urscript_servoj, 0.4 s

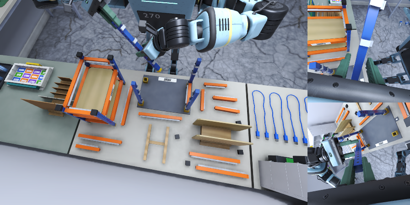R joints 127 55 -62 121 -63 74 -86, 395 -123 447, 22 67 -71, -24 -67 -71, 18. L joints 132 29 -92 98 -41 61 -47, 429 -29 356, -24 -67 -70, -94 33 0, 38. Torso joints 436. Base. Camera 818 115 834, -33 -10 -94, -18 98 -5
servoj([2.2180, 0.9638, -1.0764, 2.1073, -1.0958, 1.2835, -1.4964]) # right
rq_move(214) # right
servoj([2.3052, 0.5047, -1.6043, 1.7117, -0.7215, 1.0655, -0.8178]) # left
rq_move(166) # left
set_torso([0.436])
set_base([0.000, 0.000, 0.0000])

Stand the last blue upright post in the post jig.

servoj([2.2645, 0.9163, -1.1341, 2.0975, -1.1102, 1.3230, -1.3398]) # right
rq_move(255) # right
servoj([2.3849, 0.6083, -1.6554, 1.7008, -0.6821, 1.1860, -0.7323]) # left
